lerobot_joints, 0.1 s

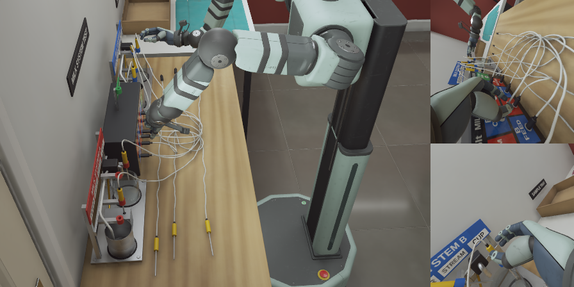R joints 80 49 16 72 -67 46 18, 595 -432 162, 89 46 -2, 46 -89 -2, 19, tips 14 24 104, 21 55 105, 6 55 105, -8 35 49. L joints 107 4 10 83 -28 -7 -91, 556 50 98, 33 -1 -94, 0 100 -1, 2, tips 14 -31 103, 13 -54 106, 6 -36 55, -8 -32 49. Torso joints 833. Base. Camera 437 1113 1039, -6 -73 -68, -100 7 1
{"right_j1.pos": 80.4, "right_j2.pos": 48.8, "right_j3.pos": 15.9, "right_j4.pos": 72.1, "right_j5.pos": -67.0, "right_j6.pos": 46.2, "right_j7.pos": 18.0, "right_grip.pos": 23, "right_thumb_x.pos": 13.6, "right_thumb_y.pos": 24.0, "right_thumb_z.pos": 103.5, "right_index_x.pos": 20.6, "right_index_y.pos": 55.2, "right_index_z.pos": 105.2, "right_middle_x.pos": 5.7, "right_middle_y.pos": 55.3, "right_middle_z.pos": 104.8, "right_ring_x.pos": -8.5, "right_ring_y.pos": 35.3, "right_ring_z.pos": 48.7, "left_j1.pos": 107.3, "left_j2.pos": 3.7, "left_j3.pos": 10.0, "left_j4.pos": 82.8, "left_j5.pos": -27.8, "left_j6.pos": -7.0, "left_j7.pos": -90.8, "left_grip.pos": 2, "left_thumb_x.pos": 14.3, "left_thumb_y.pos": -30.8, "left_thumb_z.pos": 103.1, "left_index_x.pos": 13.2, "left_index_y.pos": -53.9, "left_index_z.pos": 105.6, "left_middle_x.pos": 5.7, "left_middle_y.pos": -36.5, "left_middle_z.pos": 55.0, "left_ring_x.pos": -8.1, "left_ring_y.pos": -31.7, "left_ring_z.pos": 49.1, "t1.pos": 833.0, "forward.pos": 0.0, "left.pos": 0.0, "turn_left.pos": 0.0}

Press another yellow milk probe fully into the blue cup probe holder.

{"right_j1.pos": 81.4, "right_j2.pos": 50.5, "right_j3.pos": 13.9, "right_j4.pos": 74.9, "right_j5.pos": -70.8, "right_j6.pos": 45.7, "right_j7.pos": 14.9, "right_grip.pos": 27, "right_thumb_x.pos": 13.2, "right_thumb_y.pos": 21.7, "right_thumb_z.pos": 104.2, "right_index_x.pos": 20.1, "right_index_y.pos": 57.5, "right_index_z.pos": 105.3, "right_middle_x.pos": 5.7, "right_middle_y.pos": 56.5, "right_middle_z.pos": 105.6, "right_ring_x.pos": -8.5, "right_ring_y.pos": 34.9, "right_ring_z.pos": 53.6, "left_j1.pos": 107.1, "left_j2.pos": 3.7, "left_j3.pos": 10.0, "left_j4.pos": 82.4, "left_j5.pos": -27.8, "left_j6.pos": -7.2, "left_j7.pos": -90.7, "left_grip.pos": 3, "left_thumb_x.pos": 14.3, "left_thumb_y.pos": -29.8, "left_thumb_z.pos": 103.1, "left_index_x.pos": 13.2, "left_index_y.pos": -53.4, "left_index_z.pos": 105.7, "left_middle_x.pos": 5.6, "left_middle_y.pos": -36.4, "left_middle_z.pos": 55.3, "left_ring_x.pos": -8.1, "left_ring_y.pos": -31.7, "left_ring_z.pos": 50.1, "t1.pos": 833.0, "forward.pos": -0.1, "left.pos": 0.0, "turn_left.pos": 0.0}
